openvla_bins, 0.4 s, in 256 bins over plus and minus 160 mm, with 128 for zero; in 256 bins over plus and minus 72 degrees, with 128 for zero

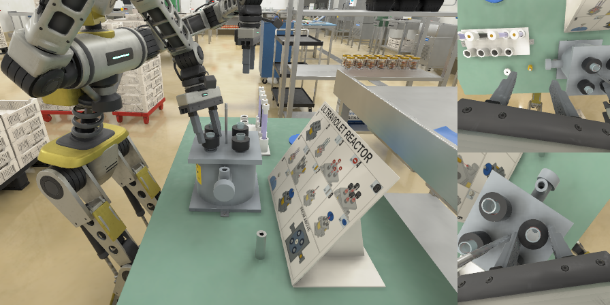R -51 -45 790, 24 95 20, -72 31 -62, 47. L 64 -274 959, 0 89 45, -28 43 -86, 58. Base. Camera 523, 1 -89 -45

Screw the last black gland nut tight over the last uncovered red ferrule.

128 129 127 129 99 114 144 128 128 128 128 128 128 134 128 128 128
